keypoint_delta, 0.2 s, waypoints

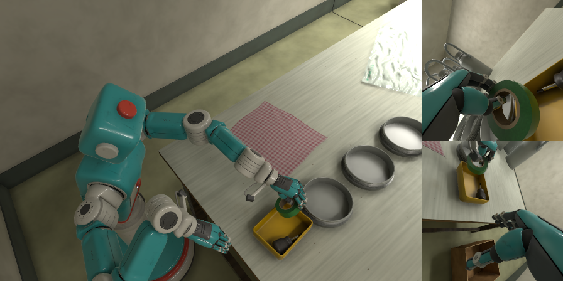R -60 681 240, 0 100 0, 99 0 -16, 63, tips 10 -8 81, 14 70 82, 3 70 83, -8 70 80, -19 69 68. L 155 719 332, 42 87 -26, -75 50 43, 8, tips 11 -22 82, 14 -41 83, 3 -39 83, -8 -34 81, -19 -35 72. Camera 809, -7 79 61, 100 9 0

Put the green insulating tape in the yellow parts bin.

R500500500i500500500 L497502484512492493499499499t502480492i499512496m500507497r500499500l500500500
